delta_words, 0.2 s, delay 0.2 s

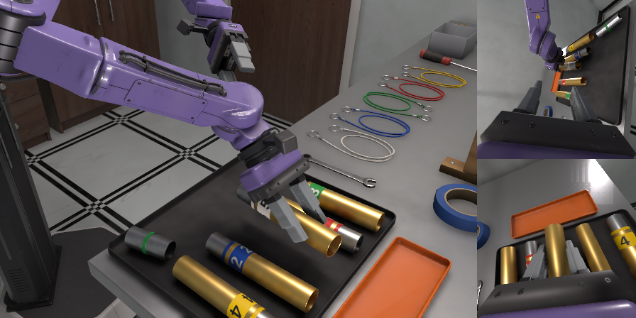R 105 469 509, 53 71 -46, -71 8 -69, 38. L 2 347 783, 28 30 -91, -34 92 20, 56. Camera 553, 0 56 83, 100 0 0

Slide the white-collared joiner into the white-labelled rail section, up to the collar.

R right 6 down 33 near 8 tipnear 3 ccw 5 tipleft 3 close 10 L left 1 tipaway 0
